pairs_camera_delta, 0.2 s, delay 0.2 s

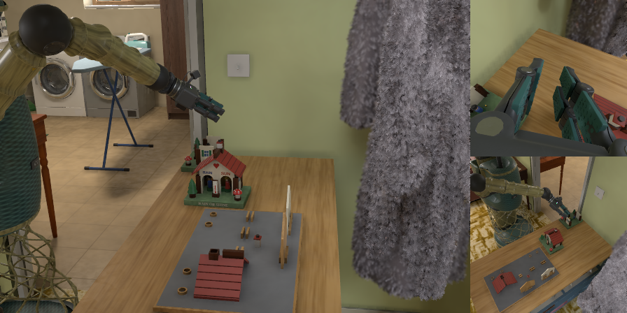R -65 -151 1722, 80 44 41, 16 51 -85, 26. Camera 1469, -2 -94 -33

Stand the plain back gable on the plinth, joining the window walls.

position x=+33 y=+31 z=-92 rotation rx=+1.4 ry=-10.8 rz=-11.4
